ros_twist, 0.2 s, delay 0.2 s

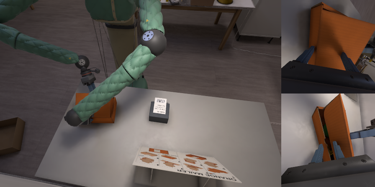R 639 -29 104, 56 34 -76, 79 6 61, 32. L 778 -6 103, -57 -5 -82, -82 -6 57, 88. Base. Camera 1189 375 959, -56 -10 -82, -13 99 -3

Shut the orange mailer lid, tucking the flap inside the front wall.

right_twist: {linear: {x: -0.018, y: 0.000, z: -0.034}, angular: {x: 0.00, y: 0.00, z: 0.00}}
right_gripper: {position: 0.033}
left_twist: {linear: {x: -0.010, y: -0.001, z: -0.011}, angular: {x: 0.05, y: -0.33, z: 0.01}}
left_gripper: {position: 0.085}
cmd_vel: {linear: {x: 0.000, y: 0.000}, angular: {z: 0.00}}
